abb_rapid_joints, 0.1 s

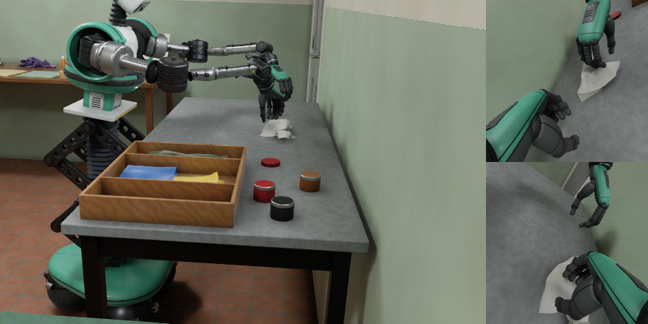R joints 88 23 -80 67 96 -58 -30, 613 1 906, 1 0 -100, 37 93 1, 37, tips 15 21 124, 21 73 125, 4 73 125, -13 74 122, -27 76 109. L joints 82 45 -67 74 90 -62 -22, 641 206 940, 1 -2 -100, -71 71 -2, 37, tips 15 -21 124, 21 -73 125, 4 -73 125, -12 -74 122, -28 -75 110. Torso joints 228. Base. Camera 685 -1802 1325, -8 95 -32, 99 10 3
T_ROB_R: MoveAbsJ [87.5,22.7,-79.9,67.2,95.7,-57.9,-29.8], vmax, fine, tool0;
T_ROB_R: g_MoveTo 37.3;
T_ROB_R: Set_thumb [15.0,20.7,124.2];
T_ROB_R: Set_index [21.1,72.6,124.9];
T_ROB_R: Set_middle [4.1,73.3,125.2];
T_ROB_R: Set_ring [-12.7,73.5,121.8];
T_ROB_R: Set_little [-27.4,75.7,109.3];
T_ROB_L: MoveAbsJ [82.5,45.3,-67.0,74.3,89.8,-62.4,-21.7], vmax, fine, tool0;
T_ROB_L: g_MoveTo 37.3;
T_ROB_L: Set_thumb [15.1,-20.7,124.4];
T_ROB_L: Set_index [21.1,-73.0,125.1];
T_ROB_L: Set_middle [4.1,-73.1,125.0];
T_ROB_L: Set_ring [-12.3,-73.7,121.6];
T_ROB_L: Set_little [-27.8,-75.4,109.6];
Set_torso [227.7];
Set_base [0.0,0.0,0.0];

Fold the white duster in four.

T_ROB_R: MoveAbsJ [87.3,23.1,-81.2,67.3,97.6,-57.8,-33.7], vmax, fine, tool0;
T_ROB_R: g_MoveTo 37.4;
T_ROB_R: Set_thumb [15.1,20.7,124.2];
T_ROB_R: Set_index [21.1,72.7,124.9];
T_ROB_R: Set_middle [4.1,73.4,125.2];
T_ROB_R: Set_ring [-12.6,73.6,121.7];
T_ROB_R: Set_little [-27.3,75.9,109.3];
T_ROB_L: MoveAbsJ [82.6,45.3,-67.0,74.3,89.8,-62.5,-21.7], vmax, fine, tool0;
T_ROB_L: g_MoveTo 37.4;
T_ROB_L: Set_thumb [15.2,-20.8,124.4];
T_ROB_L: Set_index [21.1,-72.8,125.1];
T_ROB_L: Set_middle [4.1,-73.0,125.0];
T_ROB_L: Set_little [-27.9,-75.6,109.6];
